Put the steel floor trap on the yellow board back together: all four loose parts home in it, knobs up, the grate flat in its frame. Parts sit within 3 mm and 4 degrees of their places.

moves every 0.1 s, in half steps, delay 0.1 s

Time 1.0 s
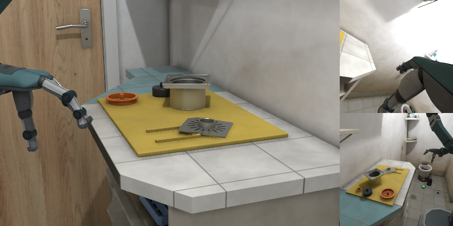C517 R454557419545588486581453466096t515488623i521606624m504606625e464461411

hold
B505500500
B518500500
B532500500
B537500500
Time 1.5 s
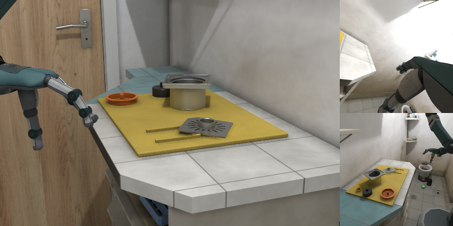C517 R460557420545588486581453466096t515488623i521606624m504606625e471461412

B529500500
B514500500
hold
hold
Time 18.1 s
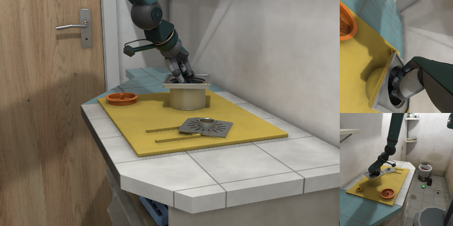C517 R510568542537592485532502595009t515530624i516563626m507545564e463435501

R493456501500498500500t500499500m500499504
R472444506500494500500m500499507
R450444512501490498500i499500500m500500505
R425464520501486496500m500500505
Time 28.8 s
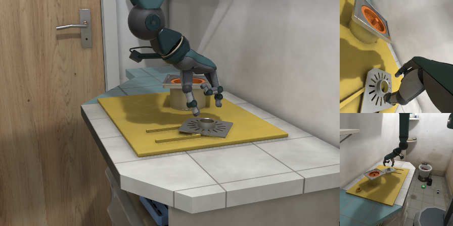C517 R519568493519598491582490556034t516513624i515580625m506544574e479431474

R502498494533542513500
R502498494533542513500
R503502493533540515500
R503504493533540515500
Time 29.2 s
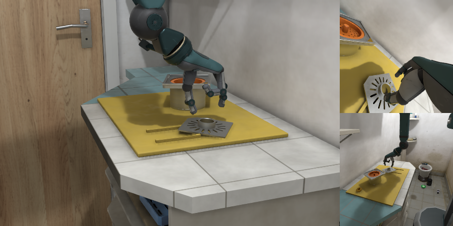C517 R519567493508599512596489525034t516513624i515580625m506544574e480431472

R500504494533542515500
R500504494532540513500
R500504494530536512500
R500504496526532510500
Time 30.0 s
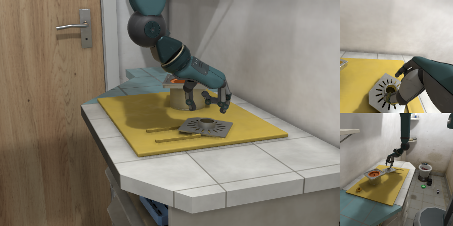C517 R519569492506589545597506476034t516513624i515580625m506544574e481434470

R498500499500500500500
hold
R501502498t500502500i500499500
R501512498t500506500i500495500m500500499
R501524498t500501500i500500501m500500501
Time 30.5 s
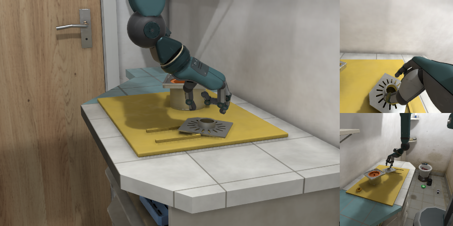C517 R519569492506589545597506475033t516514624i515580625m506544574e481435470

R500528500i500500501
R500526500i500501500m500500501
R500520500
R499514497
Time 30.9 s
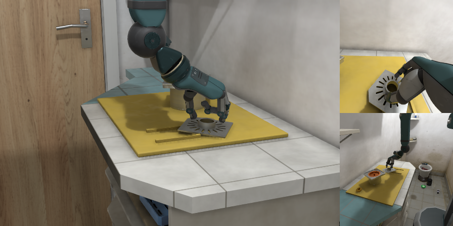C517 R519575492506589545597506475032t515515624i515579626m506544575e481440470

R501508498
hold
hold
R500500500t499505500i499495500
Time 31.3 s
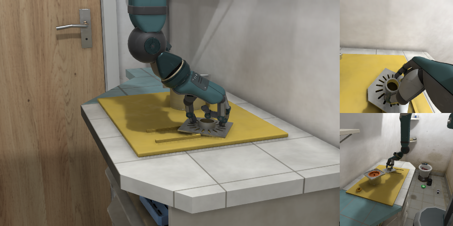C517 R519576492506589545597506475032t516514624i515579625m506544575e481441470

R500498500i500495500
Rt500505500i500495500
Rt500504500i500495500
Rt500501500i500495500
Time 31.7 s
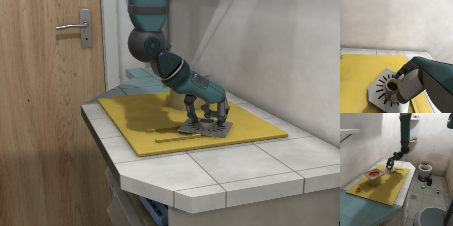C517 R519576492506589545597506475025t515519624i515573625m506544575e481441470

Rt500499500i500495500
Rt500502500i500498500
Rt501509498i501493498m500500498
Rt501515498i501487497m500500497
Rm500500497
Rt501514498i502486497m500500497
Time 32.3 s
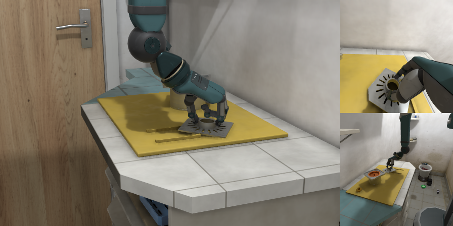C517 R519576492506589545597506475022t515521624i515570625m506544572e481441470

Rt501514497i502486497m500500497
Rm500500497
Rt501514497i501485496m500500497
R502498501t501515497m500500497
R503488508500498500500m500500497
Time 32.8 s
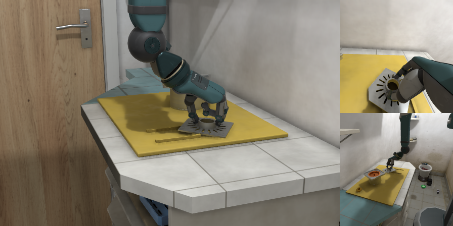C517 R519576492506589545597506475021t515521624i515570625m506544567e481441470

R508478518499496497500i502484496m500500497
R517482539499490493500m500500497
R524494559499486491500
R525506562499486491500m500501498
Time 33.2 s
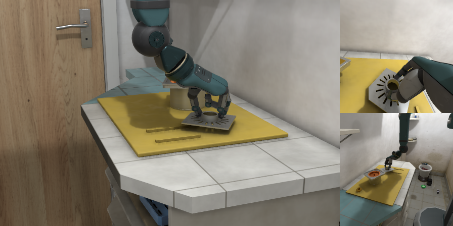C517 R523573500507589545598502482021t515521624i514570625m506544564e480440474

R519514551499488493500
R510518530500492496500
R504518512
R501510503
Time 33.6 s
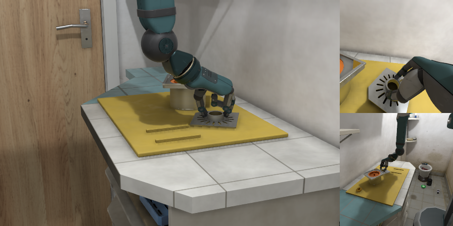C517 R525577507507589545599498488022t515521624i515570625m506545562e478445477

hold
hold
hold
R502502501488488502500
R503500503476476501500
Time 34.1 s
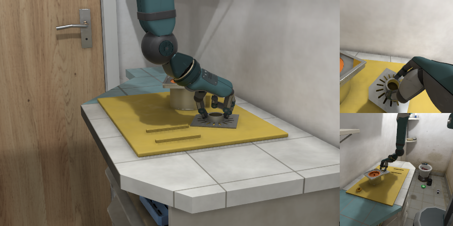C517 R525577507507589544599498489022t515521624i515569625m506545562e478445477

R502500505468466500500
R501500507464460499500t498516496
R501498509465456497500
R501500509466456493500
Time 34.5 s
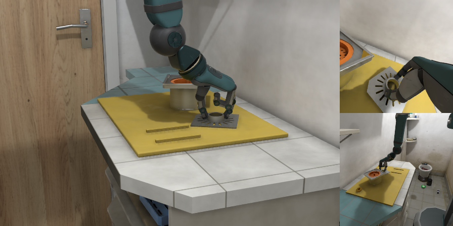C517 R526577507499598522599498515021t518521624i514569625m506545562e478442479

R499500508468454489500
R497500507468454487500
R497500507469454486500
R495500507471454482500
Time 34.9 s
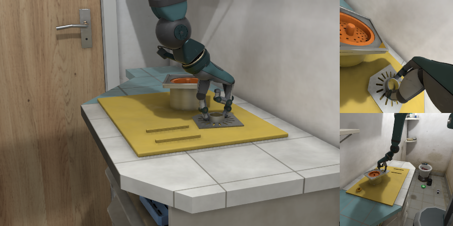C517 R526577508504600498588498548021t517521624i514569625m506545562e477441480

R493502506472454478500t497515497i503485496
R493502506473456476500
R493502506474456474500
R492504503475458471500
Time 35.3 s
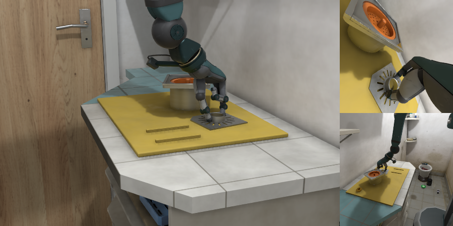C517 R525577508523596482567498574021t515521624i515569625m506545562e476441483

R490504503477460465500
R491504501480462464500
R491504501481466462500
R492504499484472464500
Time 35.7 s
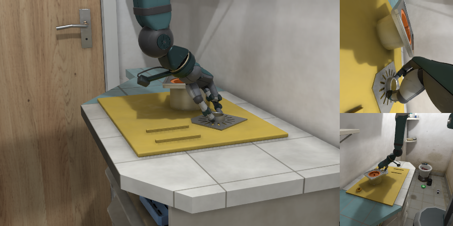C517 R525577508552583478542498591021t514521624i516569625m506545562e474446485

R494504500487478467500
R496504499491484473500
R498502499495492485500
hold
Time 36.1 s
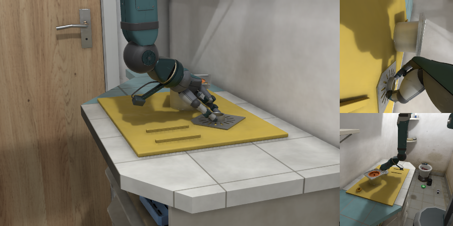C517 R525577508571567481528498596021t514521624i516569625m506545562e474452485

hold
Rt501512498i501489498
Rt500504499i500496499
Rt500499500i500501500
R500498500t500497500i500503500
Rt500495500i500505500
Rt501494500i500508500m500499505
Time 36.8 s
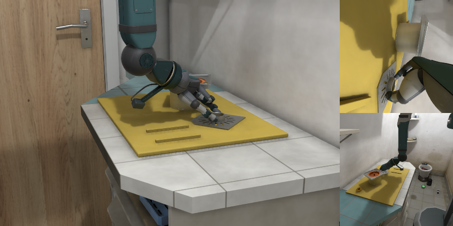C517 R525577508572567481527498596026t514518624i515572625m506545562e474452485

Rt501496500m500499506
Rt501499500m500501507
R503498499503504508500i500501500m500500506
R507496499508514523500m500500505
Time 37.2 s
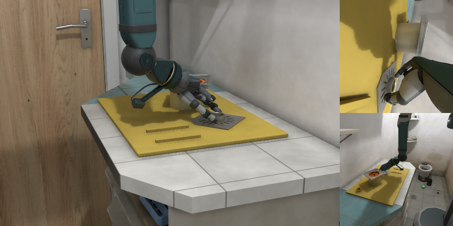C517 R525577508570569480528498596033t515514624i515579625m506545570e474451485

R509492499514524536500m500499504
R511492500519532544500
R512492498523540546500
R512494498526544543500
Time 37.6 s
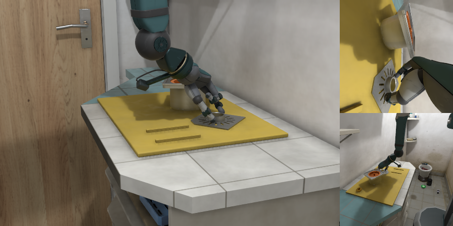C517 R526577508542588478550497586032t515515624i515579625m506544574e475443484

R510496497528548537500
R508498497530550533500
R508498497529550529500
R506498496531552525500
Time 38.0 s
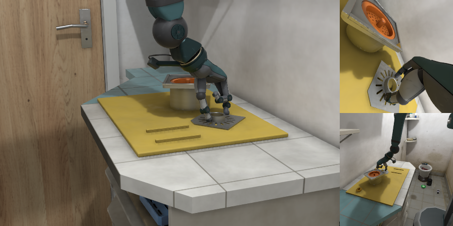C517 R526577508512599489578498562032t515515624i515579625m506544574e476441481

R505500493533552520500
R503502493533550515500
R503504493530542512500
R502504494525534508500
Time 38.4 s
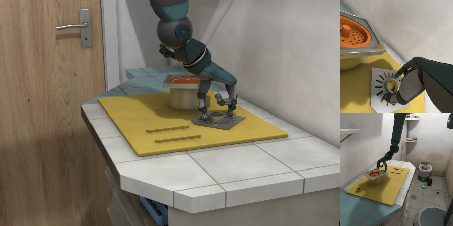C517 R527577508499599511595498530032t515515624i515579625m506544574e477441479

R500502496517522505500
hold
R498502499502502501500
hold
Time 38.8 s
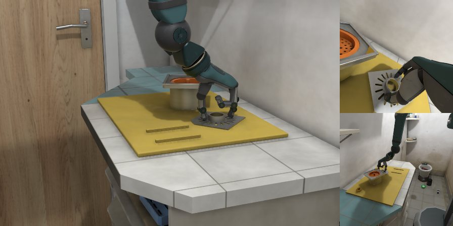C517 R526577507498598518598498519031t515515624i515579625m506544574e478442478

hold
R500500500t501505500i500495500
R500498500
Ri500495500
Rt500504500i500495500
Rt500499500i500495500
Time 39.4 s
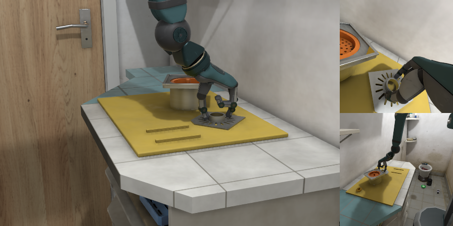C517 R526577507498598518598498519025t515519624i515574625m506544574e478442478

Ri500495500
Rt500499500i499500500
Rt500507499i500495499m500500499
Rt501513498i501489497m500500497
Rt501517497i502485496
Rt501515497m500500497
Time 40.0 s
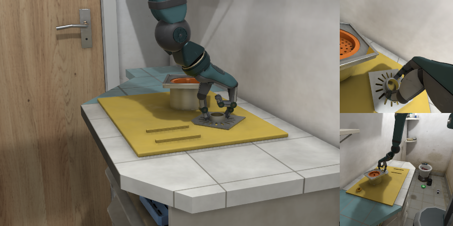C517 R526577507498598518598498519021t515521624i515569625m506544571e478442478

Rt501516497i502485496m500500497
Rm500500497
Rm500500497
R500500500498498499500m500500497
R500500500490486498500
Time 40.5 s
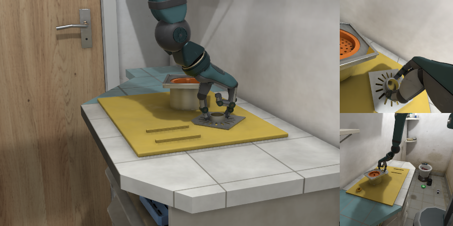C517 R526577507498598518598498520021t515521624i515569625m506544568e478442478

R499498502481474494500m500500497
R500498506474462490500
R499500508471454486500
R497500507470452484500t500515497m500501498
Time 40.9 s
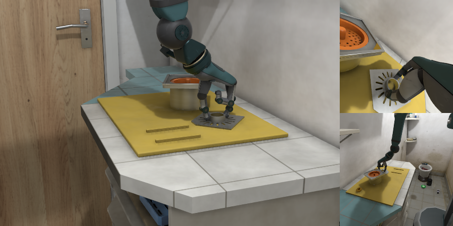C517 R526577508501600503591498541021t516521624i515569625m506544564e477441480

R496500505471452482500
R494500504472456478500
R494500504477458478500
R494500504480466481500
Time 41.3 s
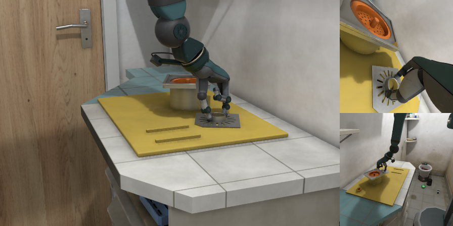C517 R526577508518597485572498569021t516521624i515569625m506545563e476441482

R495502502486476486500
R497500501493488491500
hold
R500500500
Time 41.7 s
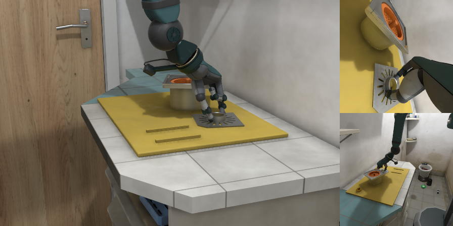C517 R526577508529593480561498580021t516521624i515569625m506545563e476442483

R500500500500500500500
Rt499511498i502489498
Rt500504499i501496499
R500498500t500499500i500501500
Rt500497500i499503500
Rt500495500i499505500
Rt500494500i500508500m500499505
Rt499496500i500506500m500498507
